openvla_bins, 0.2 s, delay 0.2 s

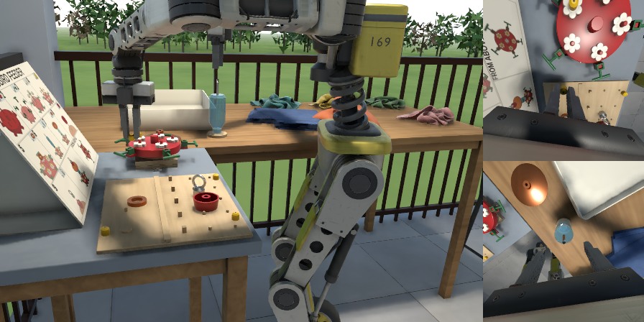R -79 -323 1296, -3 95 32, 10 -32 94, 76. L -265 -68 939, -3 95 32, 100 2 2, 14. Base. Camera 1163, 3 -95 -32

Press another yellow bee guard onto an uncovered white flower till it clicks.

128 128 128 128 128 128 176 127 128 149 128 128 128 0 128 128 128
